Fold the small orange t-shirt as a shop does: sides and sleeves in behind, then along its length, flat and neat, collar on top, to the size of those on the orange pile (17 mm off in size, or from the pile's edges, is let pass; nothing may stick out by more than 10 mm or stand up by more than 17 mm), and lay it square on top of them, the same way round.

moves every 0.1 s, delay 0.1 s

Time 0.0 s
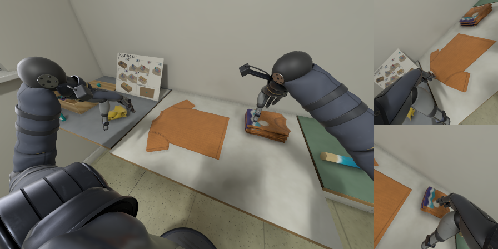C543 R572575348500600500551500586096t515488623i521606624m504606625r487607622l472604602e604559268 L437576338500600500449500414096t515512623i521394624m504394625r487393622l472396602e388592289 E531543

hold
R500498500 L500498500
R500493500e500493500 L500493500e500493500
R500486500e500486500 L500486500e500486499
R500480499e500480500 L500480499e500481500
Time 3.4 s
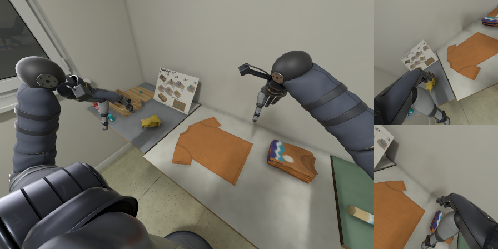C543 R572575349500600500551500586096t515488623i521606624m504606625r487607622l472604602e604559268 L437576338500600500449500414096t515512623i521394624m504394625r487393622l472396602e388592288 E531543

B506500573
B505500568
B505500561
L501499499 B505500552
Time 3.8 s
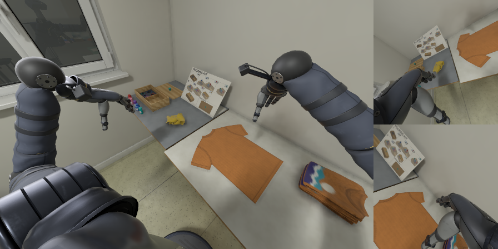C543 R572575349500600500551500586096t515488623i521606624m504606625r487607622l472604602e603558270 L437576338500600500449500414096t515512623i521394624m504394625r487393622l472396602e387592286 E531543

B504500542
L502499500 B502500530
R501500499 B501500517
R502500498 L502499500 B503500505
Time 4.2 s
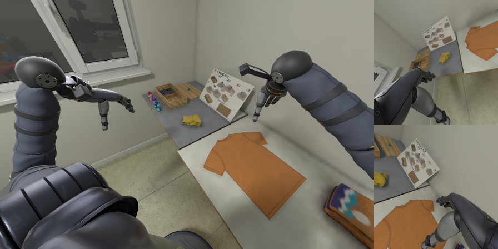C543 R572575349500600500551500586096t515488623i521606624m504606625r487607622l472604602e604558268 L437576338500600500449500414096t515512623i521394624m504394625r487393622l472396602e388592288 E531543

B512500500
L502500501 B525500499
B539500500
B549500501
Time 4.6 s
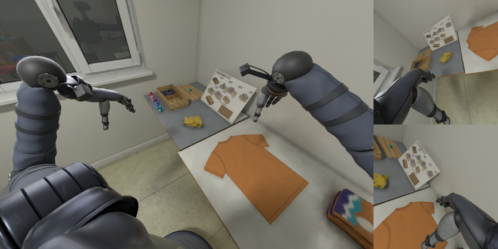C543 R572574349500600501551499586096t515488623i521606624m504606625r487607622l472604602e605559269 L438576338500600501449501414096t515512623i521394624m504394625r487393622l472396602e389592291 E531543

B555500501
B557500501
B555500500
B548500500
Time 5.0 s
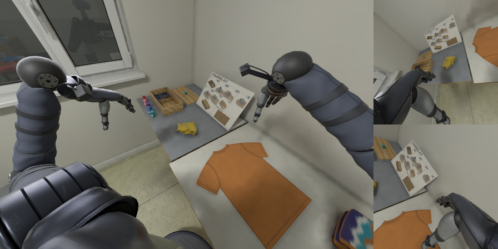C543 R572575348500600500551500586096t515488623i521606624m504606625r487607622l472604602e604559267 L437576338500600500449500414096t515512623i521394624m504394625r487393622l472396602e388592288 E531543

B537500500
B523500500
B509500499
B502500491
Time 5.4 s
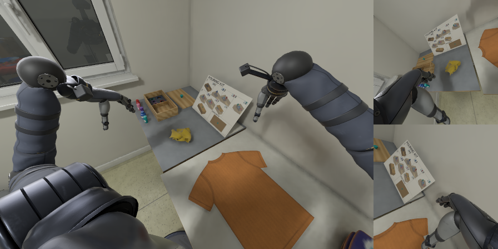C544 R572575348500600499551501586096t515488623i521606624m504606625r487607622l472604602e603559266 L437576338500600499449499414096t515512623i521394624m504394625r487393622l472396602e387591287 E531543

B501500476
R502499499 B503500461
R505502502 L505500503 B505500448
R505502501 L505500503 B507500439
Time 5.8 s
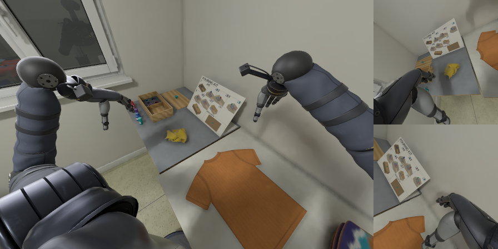C543 R572574349500600500551500586096t515488623i521606624m504606625r487607622l472604602e605559268 L438576338500600500449500414096t515512623i521394624m504394625r487393622l472396602e389592290 E531543

B508500433
B507500430
B507500430
B507500434
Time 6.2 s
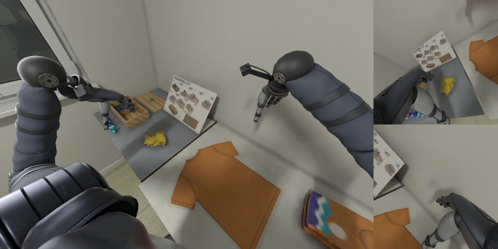C543 R572575348500600500551500586096t515488623i521606624m504606625r487607622l472604602e604559267 L438576338500600500449500414096t515512623i521394624m504394625r487393622l472396602e388591289 E531543

B507500441
B505500451
R499500500 B504500464
L498500498 B502500479
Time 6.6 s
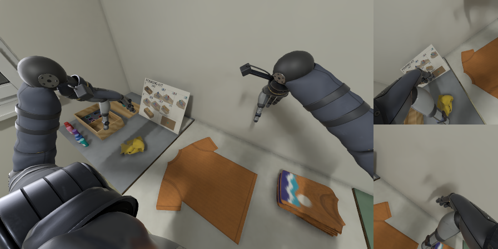C543 R572575348500600500551500586096t515488623i521606624m504606625r487607622l472604602e604559267 L438576338500600500449500414096t515512623i521394624m504394625r487393622l472396602e387591289 E531543

hold
R497499501 L497500499
hold
R500500500
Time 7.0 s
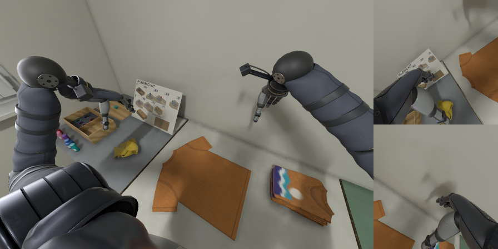C543 R572575349500600500551500586096t515488623i521606624m504606625r487607622l472604602e604559268 L437576338500600500449500414096t515512623i521394624m504394625r487393622l472396602e388592289 E531543

hold
hold
hold
hold
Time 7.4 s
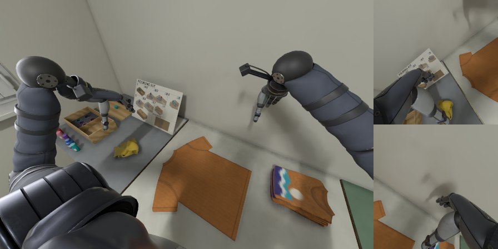C543 R572575348500600500551500586096t515488623i521606624m504606625r487607622l472604602e604559268 L437576338500600500449500414096t515512623i521394624m504394625r487393622l472396602e388592289 E531543

E496503
E477517
E448538
E424556
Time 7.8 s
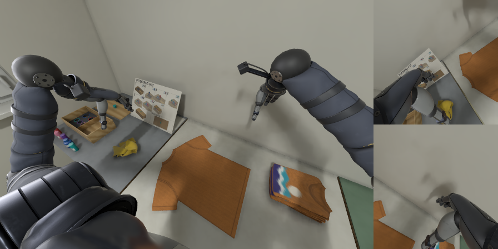C544 R569574350500600500548500588096t515488623i521606624m504606625r487607622l472604602e603558270 L434576336500600500452500412096t515512623i521394624m504394625r487393622l472396602e387591286 E529544

E418560
E436548
hold
hold
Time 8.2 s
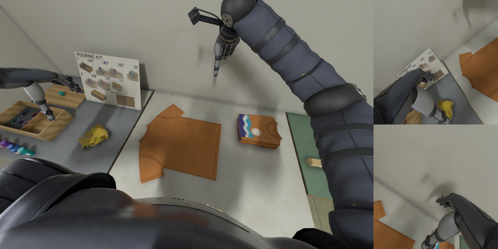C559 R524569369500600500516500599096t515488623i521606624m504606625r487607622l472604602e583553305 L402570311500600500484500401096t515512623i521394624m504394625r487393622l472396602e374586247 E510559

hold
hold
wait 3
Lm500501500
Li498500500m500515500r500508501l500501501
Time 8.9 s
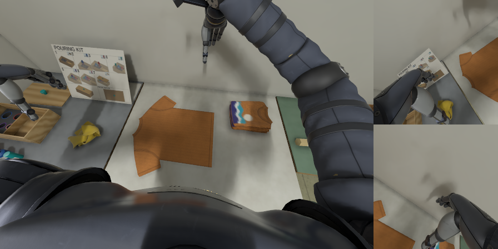C560 R519569370500600500513500599096t515488623i521606624m504606625r487607622l472604602e580552308 L399570308500600500487500401096t515512623i521394624m504394625r487393622l472396602e373585244 E508560

Li496500500m500547485r500538496l502520507
Li495500500m501555465r502563471l505552499
Lm502543453r502555450l507563471
Li498500500m502519463r502528451l505543452
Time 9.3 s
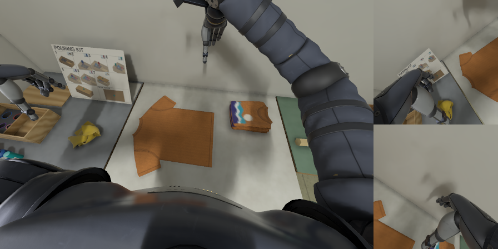C560 R519569370500600500513500599096t515488623i521606624m504606625r487607622l472604602e580552308 L399570308500600500487500401077t515512623i517395624m505446602r488446607l475433608e373585244 E508560

Lr501505472l502514460
Ll501500484
Lr500499497l501500498
Rm500499500 Lr500500498l501500498
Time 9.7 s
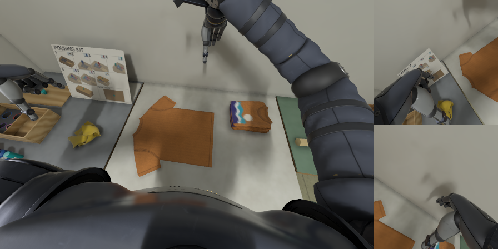C560 R519569370500600500513500599096t515488623i521606624m504606625r487607622l472604602e580552308 L399570308500600500487500401071t515512623i516395624m506457574r490460568l479462563e373585244 E508560

Ri498500500m500485500r500492501l500499501 Ll500499497
Ri496500500m500453485r500462496l502480507
Ri495500500m501445465r502437471l505448498
Rm502457453r502446450l507437471
Ri498500500m502481463r502472451l505457452
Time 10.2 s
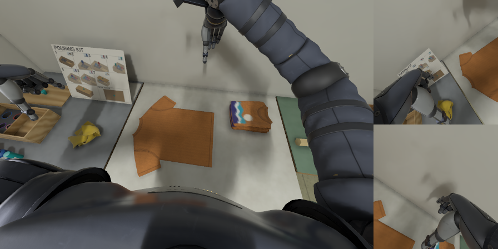C560 R519569370500600500513500599081t515488623i517606624m504562611r487568617l474581609e580552308 L399570308500600500487500401071t515512623i516395624m506457574r490460566l479461560e373585244 E508560

Rr501495472l502486460
Rl500500482
Rr500501497
R500501499r500500498l501500498 L500501500
